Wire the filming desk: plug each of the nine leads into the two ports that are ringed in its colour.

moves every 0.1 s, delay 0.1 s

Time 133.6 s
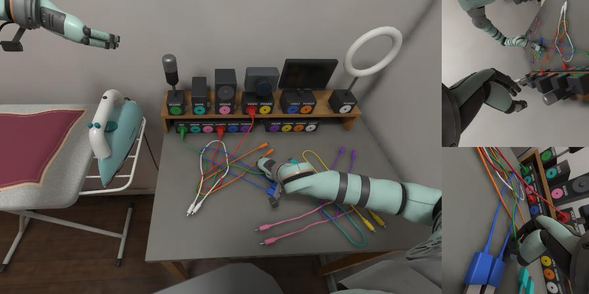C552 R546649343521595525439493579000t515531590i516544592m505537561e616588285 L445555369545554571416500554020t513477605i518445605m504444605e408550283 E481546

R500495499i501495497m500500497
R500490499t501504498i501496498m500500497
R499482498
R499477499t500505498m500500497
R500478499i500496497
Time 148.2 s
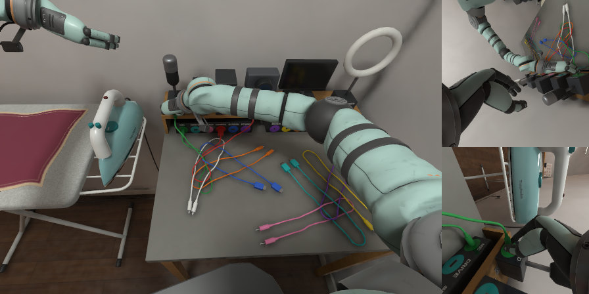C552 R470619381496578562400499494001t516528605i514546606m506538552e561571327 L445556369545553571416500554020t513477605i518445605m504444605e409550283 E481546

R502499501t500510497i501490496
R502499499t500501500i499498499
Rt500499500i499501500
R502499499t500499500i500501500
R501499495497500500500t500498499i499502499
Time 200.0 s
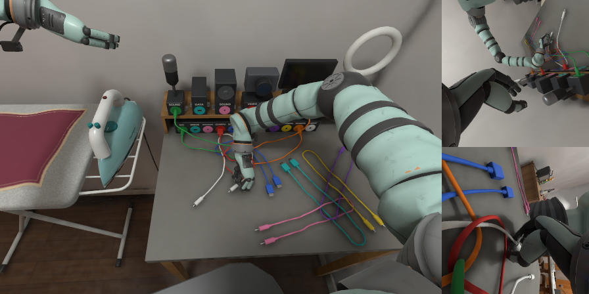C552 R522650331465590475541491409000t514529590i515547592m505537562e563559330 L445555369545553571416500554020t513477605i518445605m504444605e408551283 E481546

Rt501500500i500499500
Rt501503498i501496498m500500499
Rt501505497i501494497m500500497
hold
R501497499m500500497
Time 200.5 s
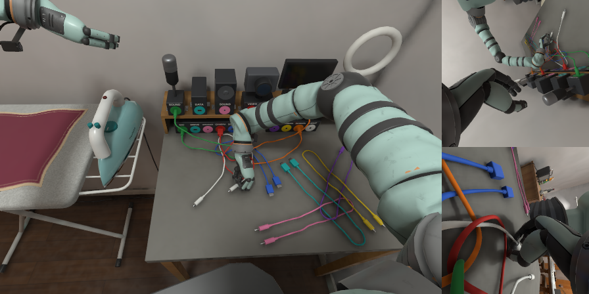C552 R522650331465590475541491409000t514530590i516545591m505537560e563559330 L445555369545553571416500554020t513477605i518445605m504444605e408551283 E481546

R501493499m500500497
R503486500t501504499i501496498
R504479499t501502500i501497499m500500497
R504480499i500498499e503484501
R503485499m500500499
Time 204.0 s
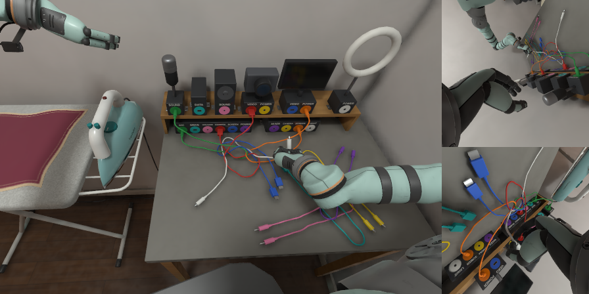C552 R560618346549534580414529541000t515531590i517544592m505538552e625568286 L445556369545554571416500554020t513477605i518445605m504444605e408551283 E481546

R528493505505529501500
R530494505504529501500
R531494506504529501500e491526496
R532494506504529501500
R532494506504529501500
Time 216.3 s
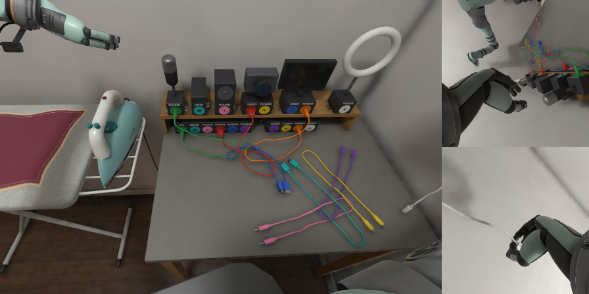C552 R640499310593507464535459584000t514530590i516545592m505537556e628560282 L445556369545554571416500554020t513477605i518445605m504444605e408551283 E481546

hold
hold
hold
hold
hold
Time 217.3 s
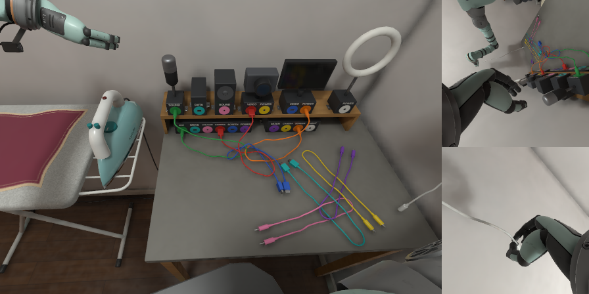C552 R640499310593507464535459584000t514530590i516545592m505537556e628560282 L445556369545554571416500554020t513477605i518445605m504444605e408551283 E481546

hold
hold
hold
hold
hold
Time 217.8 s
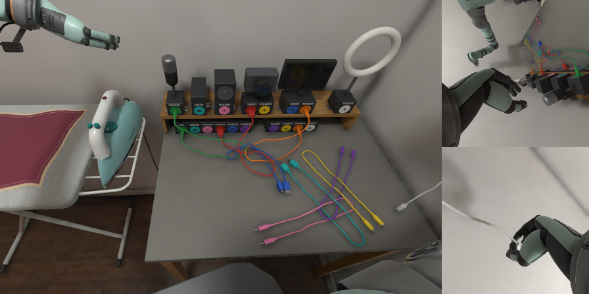C552 R640499310593507464535459584000t514530590i516545592m505537556e628560282 L445556369545554571416500554020t513477605i518445605m504444605e408551283 E481546

hold
hold
hold
hold
hold
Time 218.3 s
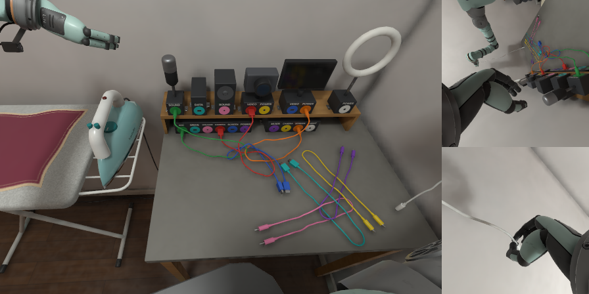C552 R640499310593507464535459584000t514530590i516545592m505537556e628560282 L445556369545554571416500554020t513477605i518445605m504444605e408551283 E481546

hold
hold
hold
hold
hold
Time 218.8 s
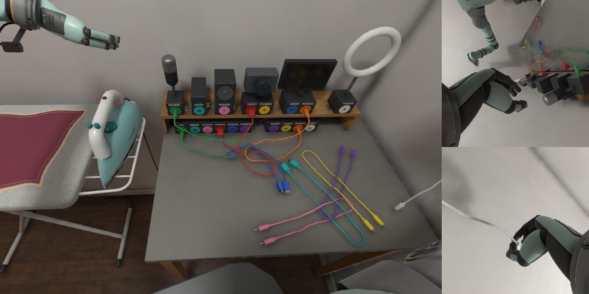C552 R640499310593507464535459584000t514530590i516545592m505537556e628560282 L445556369545554571416500554020t513477605i518445605m504444605e408551283 E481546

hold
R499498494
R500498489
R501497483
R501497478
R501500478501502500500
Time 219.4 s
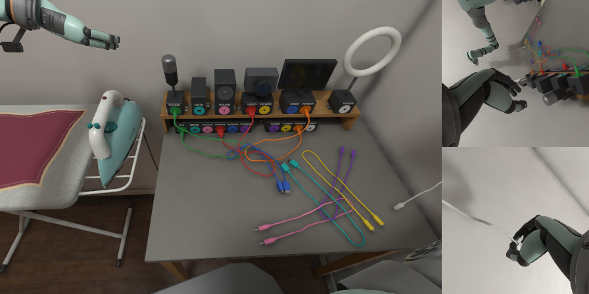C552 R641499304593507465535459584000t514530590i516545592m505537556e628562282 L445556369545554571416500554020t513477605i518445605m504444605e408551283 E481546

R502505482501503500500
R502513495502505501500
R502522508503507501500
R502529517503509501500i501496498m500500501e499517493
R503533521504510502500e494519500
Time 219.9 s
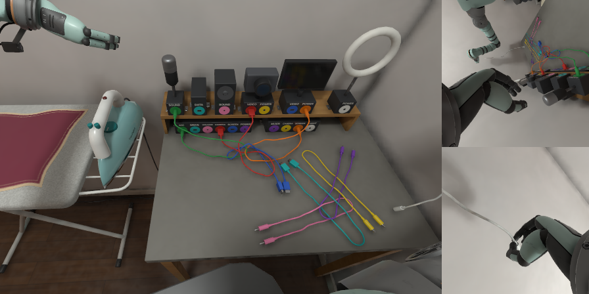C552 R642509304589510455544456578000t514530590i516545592m505537556e628569278 L445556369545554571416500554020t513477605i518445605m504444605e408550283 E481546

R503534523504510502500t501504498i501495497m500500499e489523507
R502533524504508503500t501505498i501494497e484525513
R500532524503505504500m500500498
R499532525502501505500t501506497i501494496m500501498
R499531525501497507500
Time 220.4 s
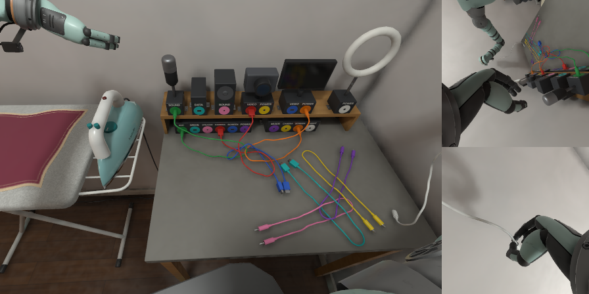C552 R643529318582518445556455569000t514531590i516545592m505537554e621582283 L445556369545554571416500554020t513477605i518445605m504444605e408551283 E481546

R499530525501495509500t501506498m500501498
R499529525501493509500
R498529525501492509500
R498530525501493509500e490511504
R498530526501493509500
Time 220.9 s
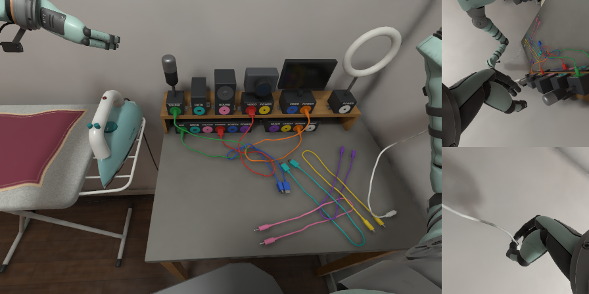C552 R643547333583532455555464575000t515531590i516545592m505538553e614590287 L445556369545554571416500554020t513477605i518445605m504444605e408551283 E481546

R499530526501493509500
R499529525501493508500
R498529525501492508500
R498529525501492509500e496503501
R499528524501493509500e498502501
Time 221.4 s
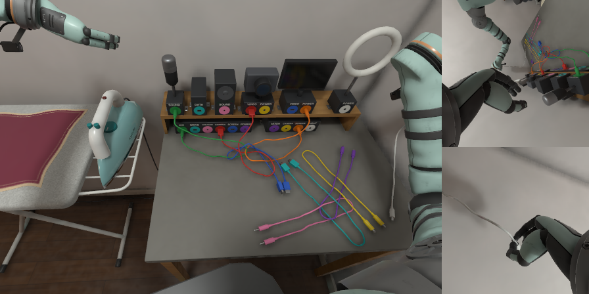C552 R642563347582545465550470581000t515531590i516545592m505538553e610594288 L445556369545554571416500554020t513477605i518445605m504444605e408550283 E481546

R499525522501494508500e498501502
R499518516501495506500
R499511510501496504500
Rt501505498i501495497
R500499499t501503499i501496498m500500501
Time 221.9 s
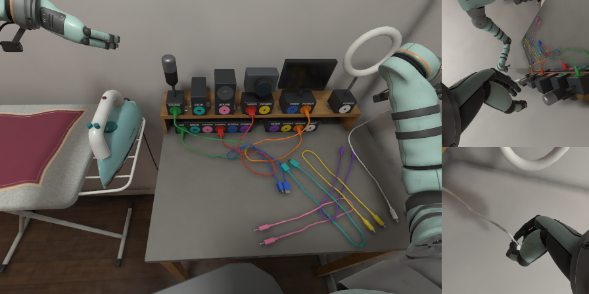C552 R642575357579554473546475585000t515531590i516545592m505538553e609594288 L445556369545554571416500554020t513477605i518445605m504444605e408551282 E481546

Ri501497498m500499502
Rm500499503
R499498499t500503499
Rm500500502
hold
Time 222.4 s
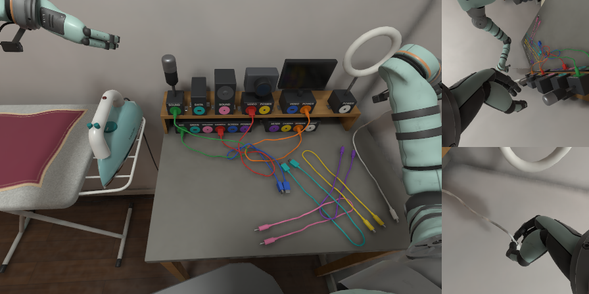C552 R642575357580554473546475585000t514531590i516545592m505537556e609594288 L445556369545554571416500554020t513477605i518445605m504444605e408551283 E481546

hold
R500504498500501501500
R502512498500503504500
R504523497500505507500
R505532497500507509500
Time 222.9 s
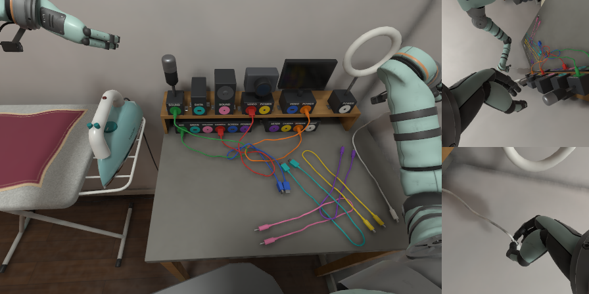C552 R643581356575559470551478583000t514531590i516545592m505537556e607597288 L445556369545554571416500554020t513477605i518445605m504444605e408551283 E481546

R506538497499508511500
R506540496499508511500e490509500
R505540492500508510500i500496498e492509496
R504538487501509509500i500495498e491511494
R503536482501509508500i500496498e491513491
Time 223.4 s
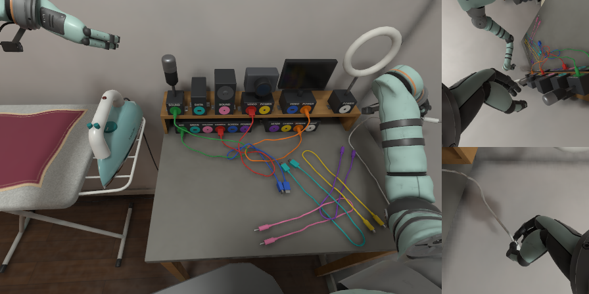C552 R646602354559570460565489575000t514531590i516545592m505537556e602603286 L445556369545554571416500554020t513477605i518445605m504444605e408551282 E481546

R502535478500510507500e491514489
R502535475500510506500
R501534474501510505500
R501533474501510505500
R501533475501509505500
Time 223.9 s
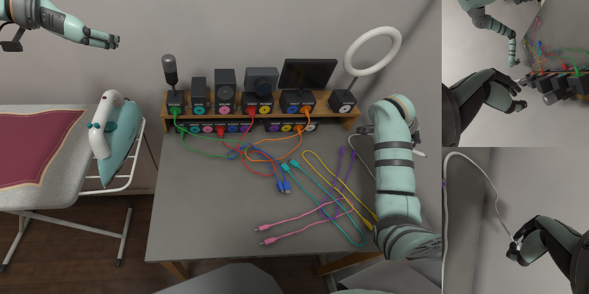C552 R647622341541577451579496561000t514530590i516545592m505537556e597610278 L445555369545554571416500554020t513477605i518445605m504444605e408550283 E481546

R501530475501508503500
R500526475501507502500
R499523475501505502500e497508480
R499522475501504501500e498506479
R498520477501504500500e497506480
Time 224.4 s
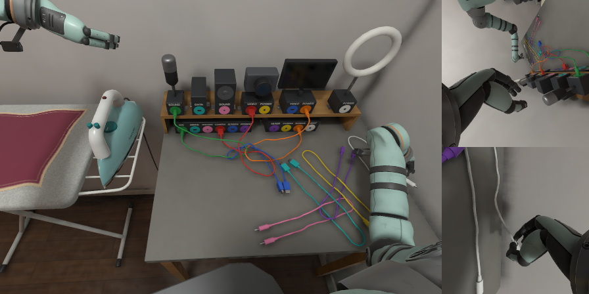C552 R647640327530580448587500550000t514530590i516545592m505537556e594616267 L445556369545554571416500554020t513477605i518445605m504444605e408550283 E481546

R498518479501503500500
R499515482501502501500
R500512486
R499508489
R499504493
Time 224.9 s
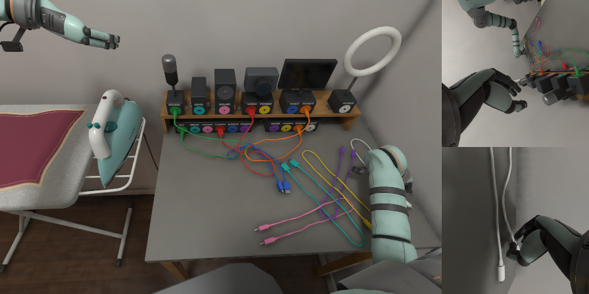C552 R646648318528581448588500547000t514530590i516545592m505537556e593618258 L445555369545554571416500554020t513477605i518445605m504444605e408550283 E481546

hold
hold
hold
hold
R499499499m500500501
R498501499t500500499i500500499m500500502
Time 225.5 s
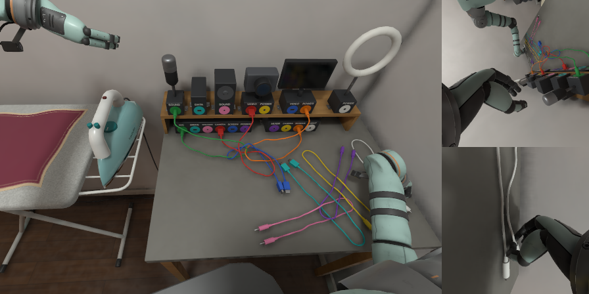C552 R646649318528581448588500547000t514530590i516545592m505537556e593618258 L445555369545554571416500554020t513477605i518445605m504444605e408550283 E481546

R498501499t500495500i499507499m500499503
R498500499t500491501i499512499m500499504
R498496499t500491502i499511500
R499491499t500492501i499507500
R500483499t500496499m500501502
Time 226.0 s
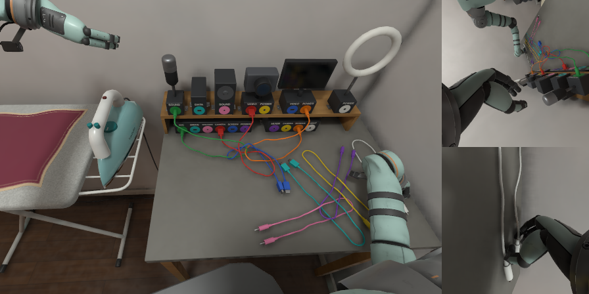C552 R645648318528581448588500547013t514521592i514557592m505536561e592618258 L445555369545554571416500554020t513477605i518445605m504444605e408550283 E481546

R499478499t500500499
R499479499
R499484499
hold
R500496499
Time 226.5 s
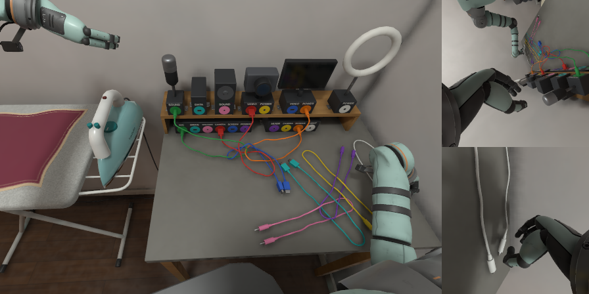C552 R645640318528581448588500547014t514521591i514558592m505537562e591618259 L445556369545554571416500554020t513477605i518445605m504444605e408550283 E481546

R500498499
hold
Re505498499
Re518492495
Re530485491
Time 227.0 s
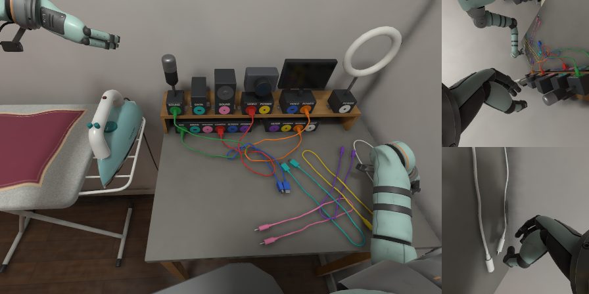C552 R645640318528581448588500547014t514521591i514558592m505537562e595617258 L445555369545554571416500554020t513477605i518445605m504444605e408550283 E481546

R500498499e535479491
Re536476493
Re535473496
Re535469499
Re535464503
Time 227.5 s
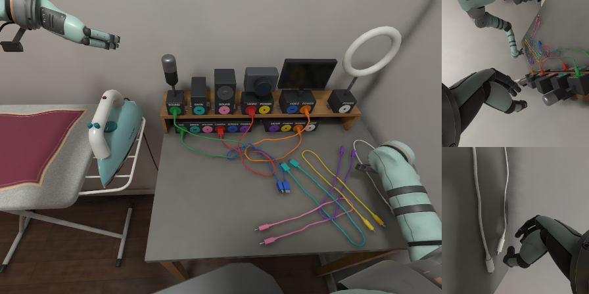C552 R645640318528581448588499547014t514521591i514558592m505537562e614603255 L445555369545554571416500554020t513477605i518445605m504444605e408550283 E481546

Re533460507
Re530455511
Re527451517
R499498499e522449522
Re516448526
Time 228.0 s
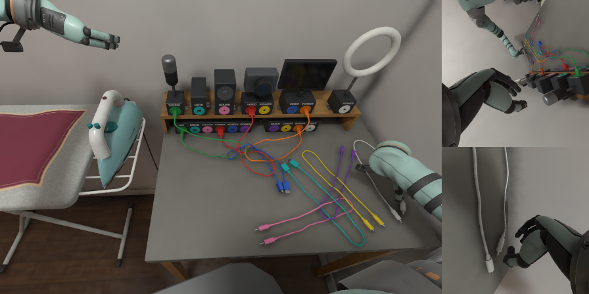C552 R645640318528580448588499547014t514521591i514558592m505537562e630578261 L445555369545554571416500554020t513477605i518445605m504444605e408551283 E481546

Re509451529
R499497500t500502500i500498500e503457528
R495492500501502501500t500502499i500498499e500472519
R488487501501503500500t500501500i500498500e498489512
R476485504501506500500t500501500i500499500
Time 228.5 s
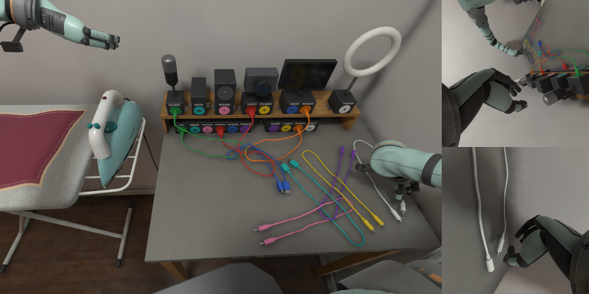C552 R644639318527581448589499545012t514522590i514557591m505537562e632559273 L445556369545554571416500554020t513477605i518445605m504444605e408551283 E481546

R464484507501509500500t500503499i500497499m500500498
R455489509501511500500t500499500i500499500m500499500
R450495510502512500500t500502499i500497499m500500499
R449498510502512499500t500500501i500501501m500500501e482506537
R450499509502512499500e478493544
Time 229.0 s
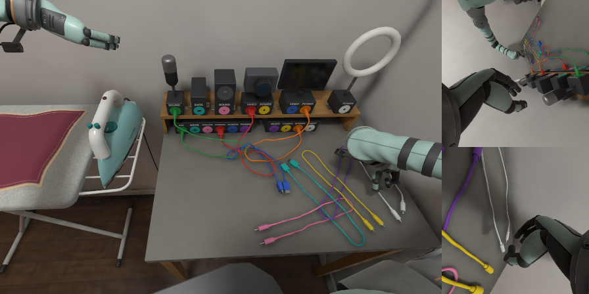C552 R618634323517582446596497526009t514524590i515554591m506537562e626563286 L445556369545554571416500554020t513477605i518445605m504444605e408550283 E481546

R456498508501511500500e474478548
R464498506501509500500e471468547
R470498504501509500500e468466543
R469498505501509500500e462468541
R460498507502511500500e448469545
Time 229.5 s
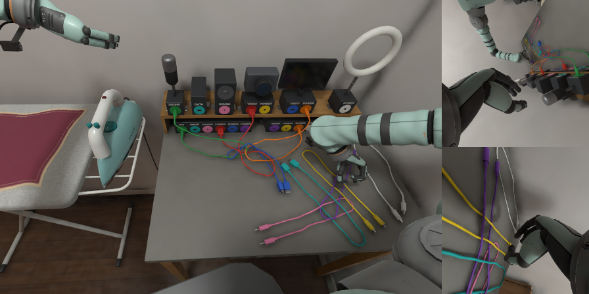C552 R600635326510583445599495510010t514524591i515556592m506537562e610548310 L445555369545554571416500554020t513477605i518445605m504444605e408550282 E481546

R452498510502513499500e439473543
R449497512502513498500e436481536
R448498511502513498500e436487528
R451501509502512499500e442495520
R456504508502511499500e451503513
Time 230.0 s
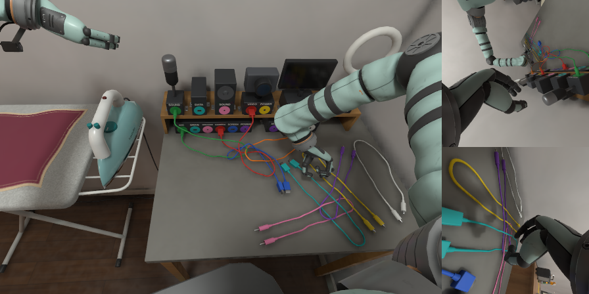C552 R574635332500585447599492487010t514524591i515556592m506537562e577538328 L445556369545554571416500554020t513477605i518445605m504444605e408550282 E481546

R468512504501508499500e465514508
R481518501501505500500e478520505
R492517500e490519502
R499512499
R501505499
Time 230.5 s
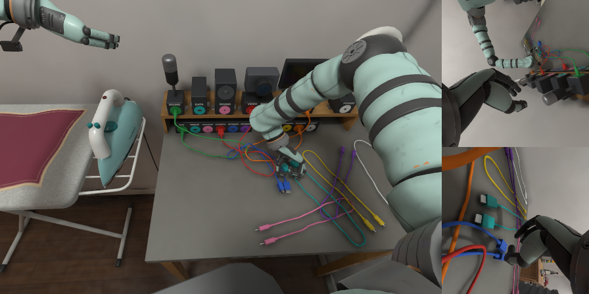C552 R561643334495586449597491476010t514524591i515556592m506537562e567545330 L445555369545553571416500554020t513477605i518445605m504444605e408551282 E481546

hold
hold
R500499499
R500502499
R500506498500499500500
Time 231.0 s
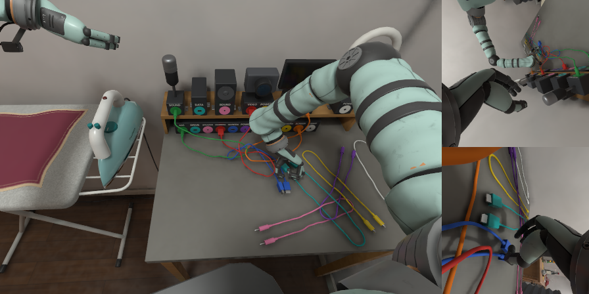C552 R561645334495586449597492476010t514524591i515556592m506537562e567547330 L445556369545553571416500554020t513477605i518445605m504444605e408551282 E481546

R500510498
R501513498500499500500
R501510499
R500506499e501511499
R500503499
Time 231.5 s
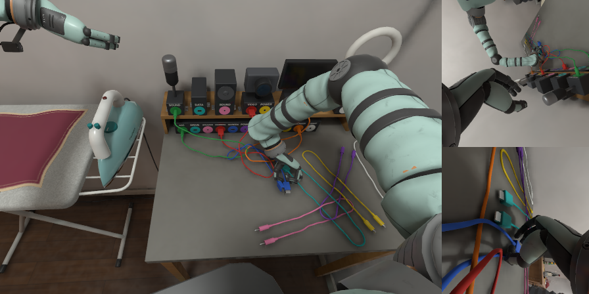C552 R562650334495586449597492477009t513525590i515556592m506537562e566552330 L445556369545553571416500554020t513477605i518445605m504444605e408551282 E481546

Rt502499500
Rt502498501
hold
Rt502501501i500497500
Rt502504501i500495500
hold
Ri501495500
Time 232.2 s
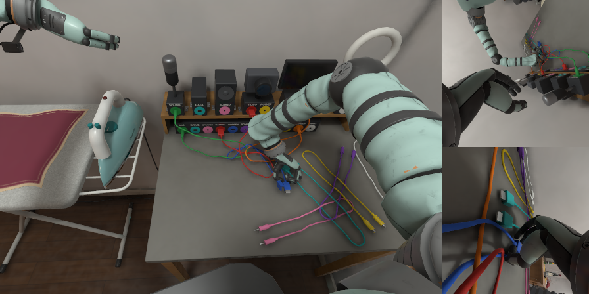C552 R562650335495586449597492477007t513526590i515553592m506537562e566552330 L445556369545553571416500554020t513477605i518445605m504444605e409551283 E481546

Ri501495500
Rt501500501i500499500
Rt501500500i500497499
R500501498t502503499i501495498m500500497
R500500498t502504498
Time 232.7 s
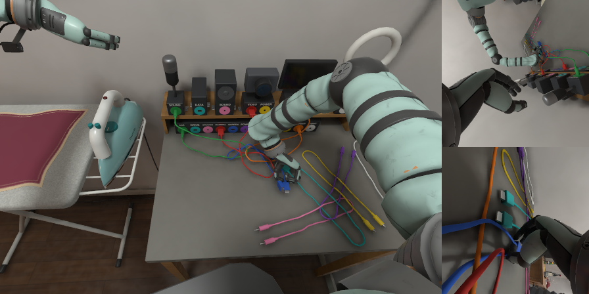C552 R562650335495586449597492477004t513527590i515550591m506537562e566552330 L445556369545553571416500554020t513477605i518445605m504444605e408551283 E481546

R501497498i501495498
R501492498t502504499m500500497
R501483499i500498500
R500476499t501501500i500499500m500500497
R499478499t500501500i500499500m500500497e497482501
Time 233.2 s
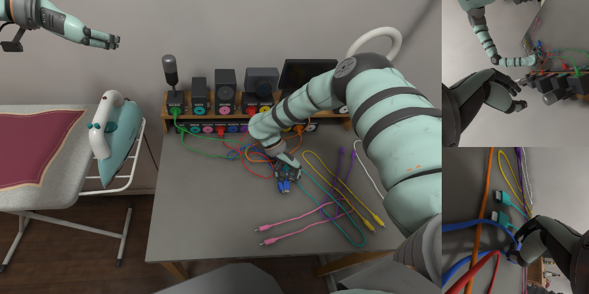C552 R562646334495586449597492477000t515530589i516546591m506537557e568547330 L445556369545554571416500554020t513477605i518445605m504444605e408551282 E481546

R500483499t500502500i500498500
R500490499t500502500m500500499
Rm500500501
hold
hold
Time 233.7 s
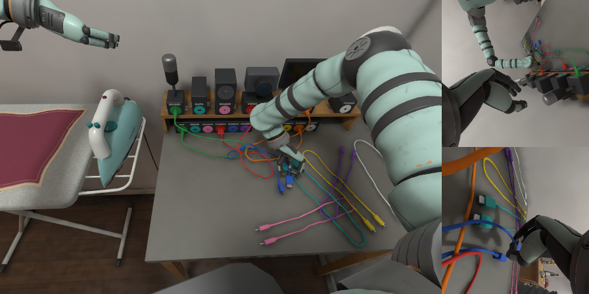C552 R562640334495586449597492477000t514530590i516546591m506537556e567542330 L445555368545554571416500554020t513477605i518445605m504444605e408550282 E481546

Rm500500501
R500498499500499500500
R503495502500496500500
R508491507500491500500
R515485513500483500500
R518480517500477500500
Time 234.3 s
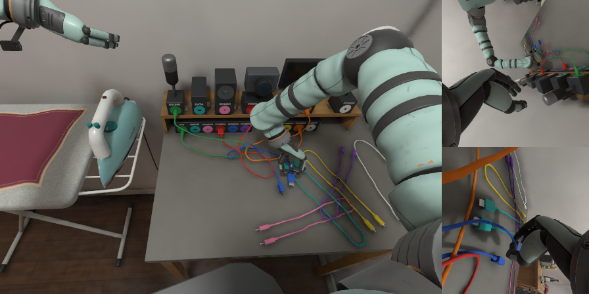C552 R565637338503586448599492492000t514530590i516546591m506537557e568539329 L445555368545553571416500554020t513477605i518445605m504444605e408550282 E481546

R513480517500474500500
R503483516501472500500t501503499i501497499
R491487514501471500500m500500499
R481490512501471500500t501504499i501496498
R476491510500472501500m500501498
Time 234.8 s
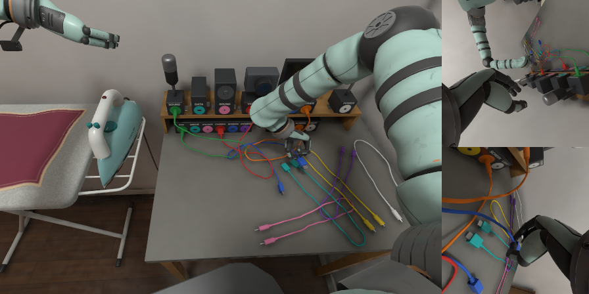C552 R567629346526586456592492538000t515530590i516545592m506537556e567532329 L445555368545554571416500554020t513477605i518445605m504444605e408550282 E481546

R476492510500472501500t500502499i500498499m500500499
R477493509501472501500m500500501e501502500
R477492509501472501500e506504500
R477492509501472501500t500503499i500497499
R477493509501472501500i500496498
